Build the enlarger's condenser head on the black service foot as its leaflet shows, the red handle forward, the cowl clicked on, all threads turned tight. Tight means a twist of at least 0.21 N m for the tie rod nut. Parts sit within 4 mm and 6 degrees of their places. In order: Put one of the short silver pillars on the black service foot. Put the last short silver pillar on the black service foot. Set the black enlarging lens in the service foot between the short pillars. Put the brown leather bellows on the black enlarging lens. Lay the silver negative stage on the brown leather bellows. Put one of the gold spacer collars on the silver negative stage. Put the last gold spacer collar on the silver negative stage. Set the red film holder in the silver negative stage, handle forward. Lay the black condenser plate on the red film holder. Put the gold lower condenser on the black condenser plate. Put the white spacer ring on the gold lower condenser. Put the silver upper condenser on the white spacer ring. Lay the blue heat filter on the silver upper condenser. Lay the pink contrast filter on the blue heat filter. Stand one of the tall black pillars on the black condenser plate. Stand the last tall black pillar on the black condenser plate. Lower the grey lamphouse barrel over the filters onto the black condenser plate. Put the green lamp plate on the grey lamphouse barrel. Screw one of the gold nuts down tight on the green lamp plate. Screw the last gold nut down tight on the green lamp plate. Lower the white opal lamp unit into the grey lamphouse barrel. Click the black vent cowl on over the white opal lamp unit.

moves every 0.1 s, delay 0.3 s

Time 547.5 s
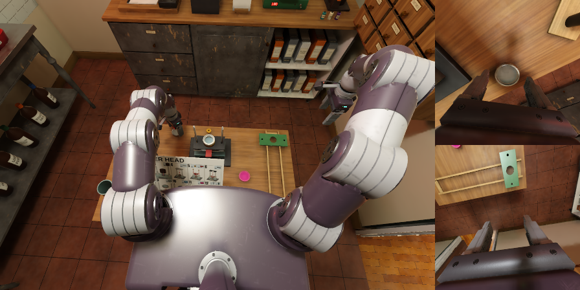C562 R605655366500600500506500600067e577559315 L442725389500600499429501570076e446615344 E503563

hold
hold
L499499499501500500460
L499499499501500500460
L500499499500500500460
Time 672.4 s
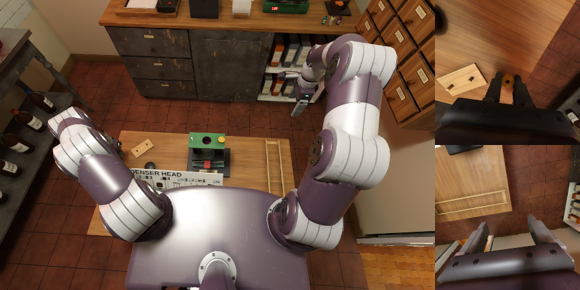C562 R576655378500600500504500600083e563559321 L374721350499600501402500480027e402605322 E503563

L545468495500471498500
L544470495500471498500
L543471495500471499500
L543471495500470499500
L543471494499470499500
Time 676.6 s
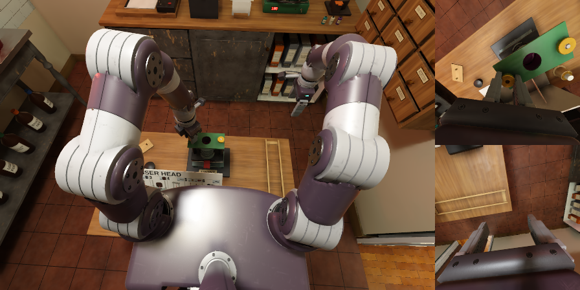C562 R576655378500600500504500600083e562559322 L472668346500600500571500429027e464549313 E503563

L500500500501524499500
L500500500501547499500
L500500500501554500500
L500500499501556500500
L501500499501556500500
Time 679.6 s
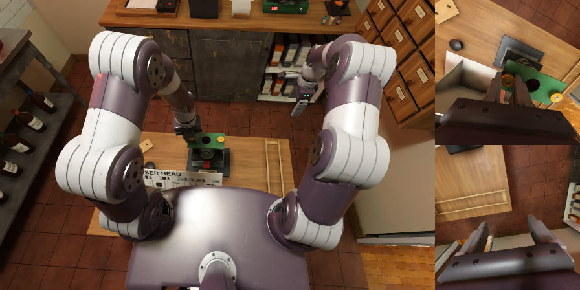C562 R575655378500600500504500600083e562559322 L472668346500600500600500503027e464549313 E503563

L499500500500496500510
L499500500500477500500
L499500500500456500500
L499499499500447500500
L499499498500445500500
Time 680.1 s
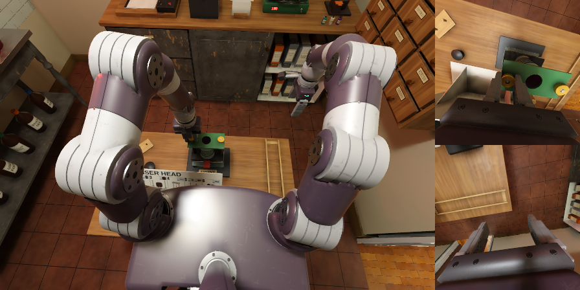C562 R575655378500600500504500600083e562559322 L472669346501600500600499506037e464550314 E503563

L499498498500445500500
L500498499500446500500
L500499499500446500500
L500499499499445500500
L499499499499445499500
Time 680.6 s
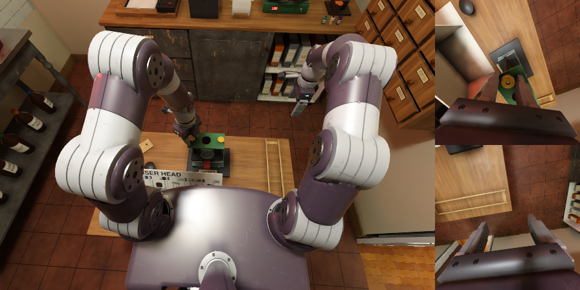C562 R576655378500600500504500600083e562559322 L472668346500600500548500588037e464549313 E503563

L499499499500446500500
L500499498500446500500
L500499499500446500500
L500499499500446500500
L500499499500446499500
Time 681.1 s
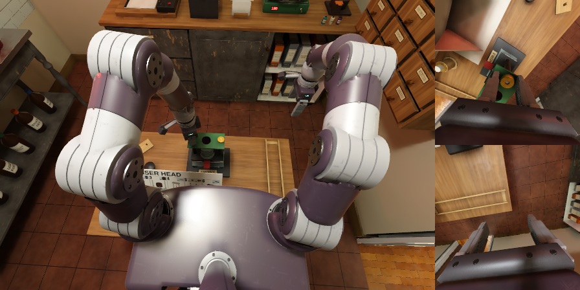C562 R576655378500600500504500600083e563559322 L472668346500600500448500586037e464549313 E503563

L500499499500445499500
L499500499499446500500
L499500499499446500500
L500499499500446500500
L500499499500445500500
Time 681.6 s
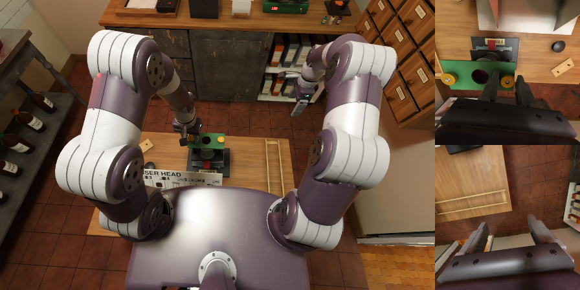C562 R576655378500600500504500600083e562559322 L472668346500600500400500509037e464549313 E503563

L500499499500445499500
L499499499500446499500
L499499499500446500500
L500499499500446500500
L500500499500446500500
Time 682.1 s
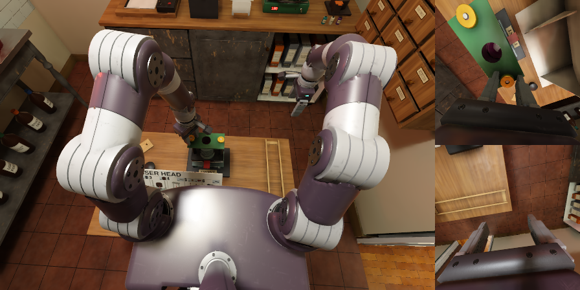C562 R575655378500600500504500600083e562559322 L472668346501600500452500412037e464549313 E503563

L499500500500446500500
L499499500500446500500
Re500500501 L499499499500446500500e499502497
L499499499500450500500
L500499499500469500500
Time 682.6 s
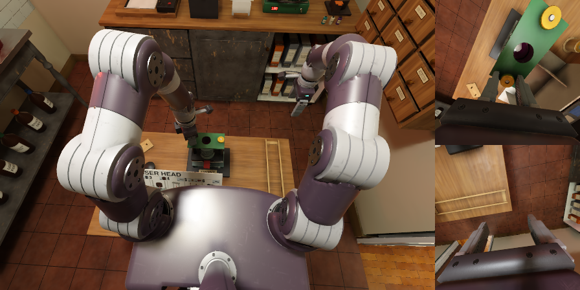C562 R575655378500600500504500600083e562559322 L472668346500600500551500414037e464549314 E503563

L500499499500489500500
hold
hold
L499499499500524500463
L500499498501547500500
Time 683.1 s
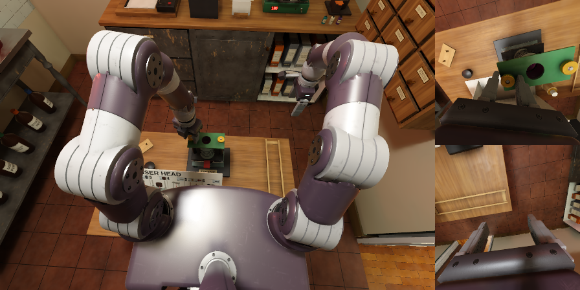C562 R576655378500600500504500600083e563558322 L472668346500600500591500458037e464549313 E503563

L500500499501554500500
L500500499500555500500
L500500499501554500500
L500500499501554500500
L500500499500554500500
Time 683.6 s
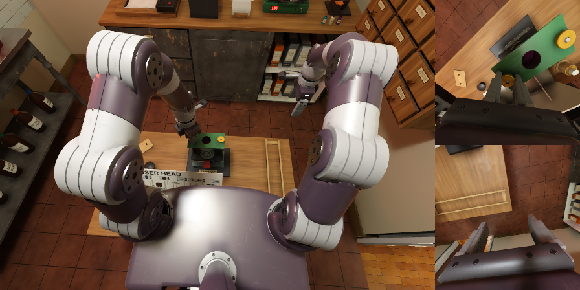C562 R576655378500600500504500600083e563558322 L472668346500600500554500416027e464549313 E503563

L500500499500554500500
L500500499501554500500
L500500498501554500500
L500500498501554500500
L500500498500554500500
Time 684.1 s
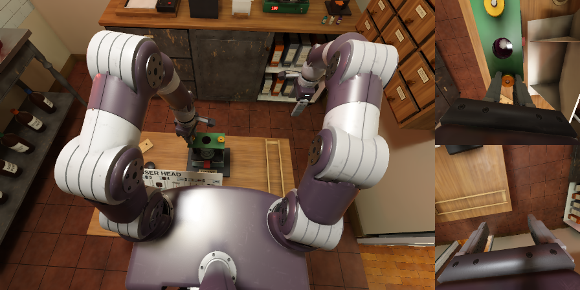C562 R576655378500600500504500600083e563558322 L472668346500600500455500411027e464549313 E503563

L499500498500554500500
L499500498500555500500
L499500498500555500500
L499500498500554500500
L499500498501554500500
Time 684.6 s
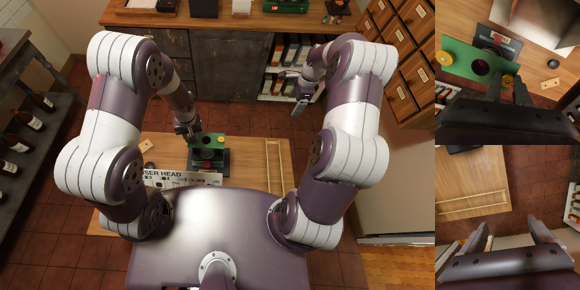C562 R575655378500600500504500600083e562558322 L472668346501600500400501504027e464549312 E503563

L499500498501554500500
L499500498500554501500
L498500498501554501500
L498500498501554500500
L498500499501554501500
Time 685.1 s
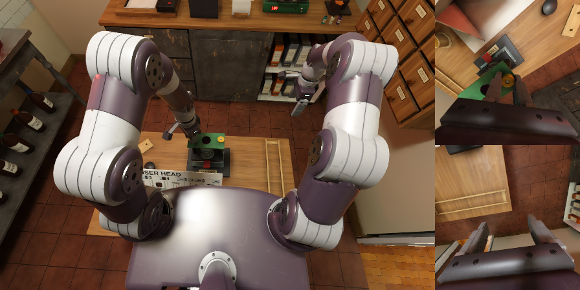C562 R575655378500600500504500600083e562558322 L472668346501600500453501588027e464549312 E503563

L498500499501555501500
L498500499501555500500
L498499499500554500500
L499499499501554500500
L499499499501554500500
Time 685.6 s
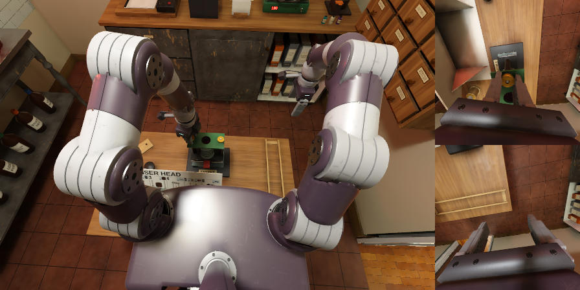C562 R575655378500600500504500600083e562558322 L472668346500600500544500590027e464549312 E503563

L499499499501551500500
L499499499500531500500
L499499499500510500500
hold
hold
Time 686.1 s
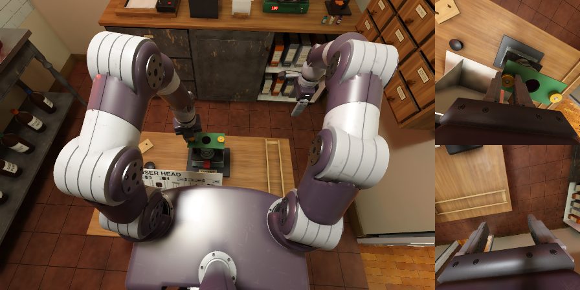C562 R575655378500600500504500600083e562558322 L472668346500600500600500504026e464549312 E503563

L499499499500475500510
L499499499500450500500
L499499499500442500500
L499500499500442500500
L499500499500442500500
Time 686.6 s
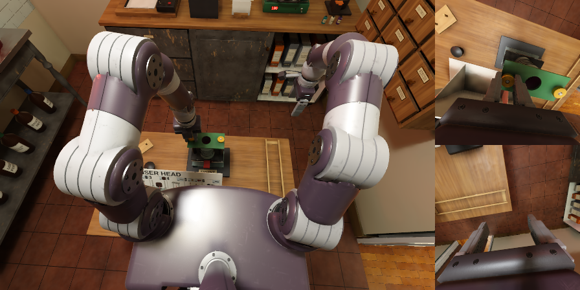C562 R575655378500600500504500600083e562558322 L472668346500600500596500526037e464549312 E503563

L500499499500442500500
L500499499500442500500
L499499498499442499500
L499499498499441499500
L500500499500441500500
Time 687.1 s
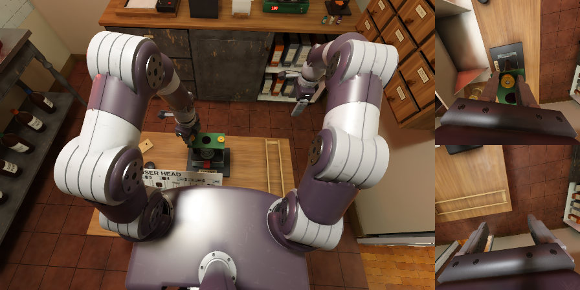C562 R576655378500600500504500600083e562558322 L472668346500600500519500598037e464549312 E503563

L500500499500442500500
L500499499500442500500
L500499499499442500500
L500499499499442499500
L499499499500441499500
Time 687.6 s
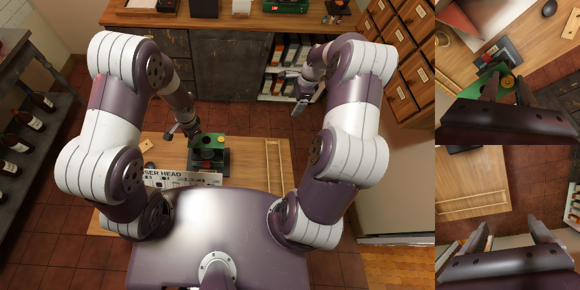C562 R576655378500600500504500600083e563558322 L472668346500600500427500568037e464549313 E503563

L499500499500442500500
L500500499500442500500
L500499499500442500500
L500499499500442500500
L500499499500442499500
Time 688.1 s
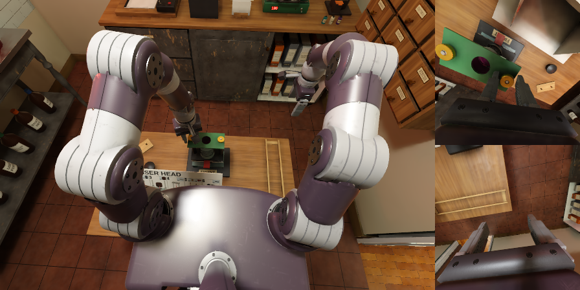C562 R576655378500600500504500600083e563558322 L472668346500600500412500453037e464549313 E503563

L499499500500442499500
L499499500500442500500
L499499499500442500500
L500500499500441500500
L500500499500442500500
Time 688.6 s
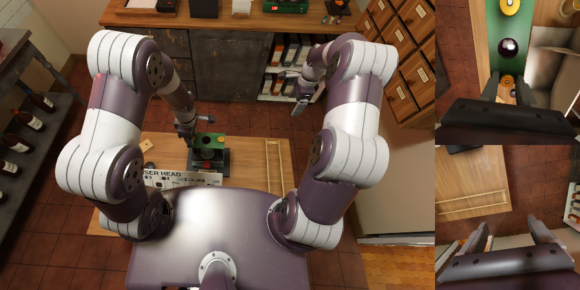C562 R575655378500600500504500600083e562558322 L472668346501600500493500400037e464549313 E503563

L499499499500446500500
L499499499500466500500
hold
L500499499500499500500
hold
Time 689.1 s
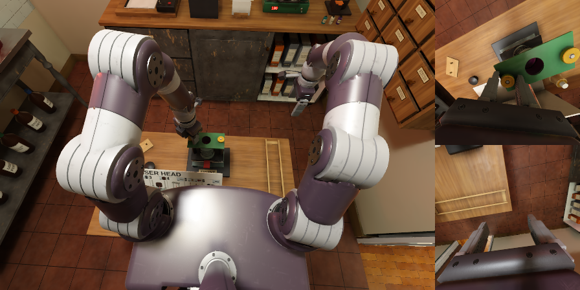C562 R575655378500600500504500600083e562558322 L472668346500600500585500448036e464549313 E503563

L499499499500504500463
L499499499500523500500
L499499499501544500500
L499499499501553500500
L499499499500554500500
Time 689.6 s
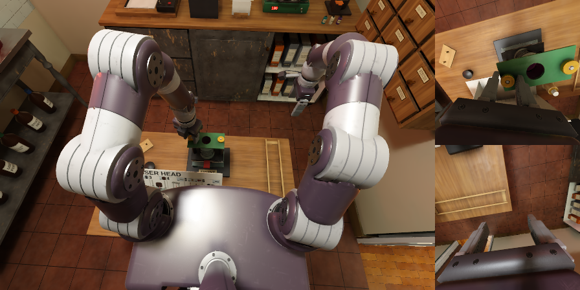C562 R575655378500600500504500600083e562558322 L472668346500600500589500455027e464549313 E503563

L499499499500554500500
L500500499500554500500
L500500499500555500500
L499500499501555500500
L499500499501554500500
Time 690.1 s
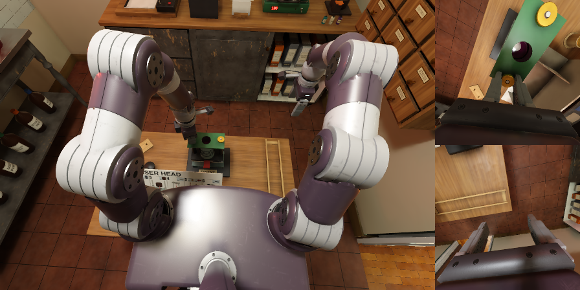C562 R575655378500600500504500600083e562558322 L472668346500600500515500401027e464549313 E503563

L499500499501554500500
L499500499501555500500
L499500498501554500500
L499499498500554500500
L499499498500554500500
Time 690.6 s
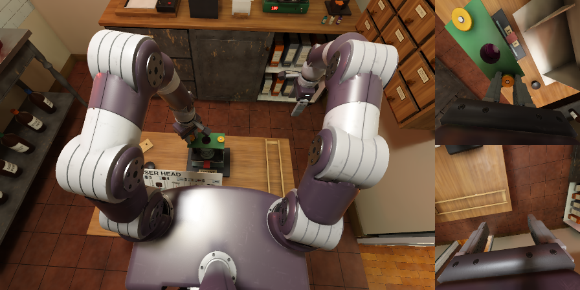C562 R575655378500600500504500600083e562558322 L472668346500600500416500446027e464549313 E503563

L499499498500554500500
L499499498501554500500
L499499498501554500500
L499499498500555501500
L499499498500554501500
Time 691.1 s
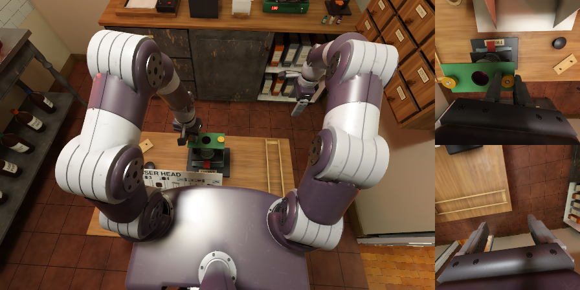C562 R575655378500600500504500600083e562558321 L472668346501600500411501545027e464549313 E503563

L499499499501554501500
L499499499501554500500
L499500499501555500500
L499500499501554500500
L499500499501554500500
